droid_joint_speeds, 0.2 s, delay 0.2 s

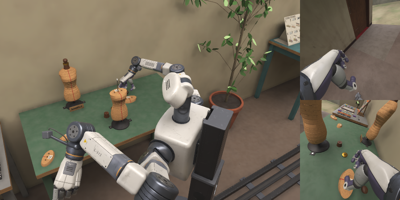R joints 93 55 -98 52 135 -77 -51, 614 -396 876, -24 21 -95, 66 75 0, 33, tips 15 14 111, 15 79 112, 6 44 73, -10 40 66, -21 39 59. L joints 39 137 -15 124 97 -106 131, 260 534 1131, 27 17 -95, 49 -87 -1, 34, tips 15 -13 111, 15 -81 112, 6 -44 74, -10 -41 66, -21 -39 59. Torso joints 568. Base. Camera -244 827 1889, 39 -71 -59, -87 -49 1

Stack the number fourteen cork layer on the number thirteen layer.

[-0.11, -0.12, 0.05, -0.31, 0.02, -0.14, -0.26, 0.64, 0.000, 0.000, 0.000, 0.000, 0.000, 0.000, 0.000, 0.000, 0.000, 0.000, 0.000, 0.000, 0.000, 0.000, 0.000, 0.00, 0.00, 0.00, 0.00, 0.00, 0.00, 0.00, 0.64, 0.000, 0.000, 0.000, 0.000, 0.000, 0.000, 0.000, 0.000, 0.000, 0.000, 0.000, 0.000, 0.000, 0.000, 0.000, 0.000, 0.000, 0.000, 0.00]
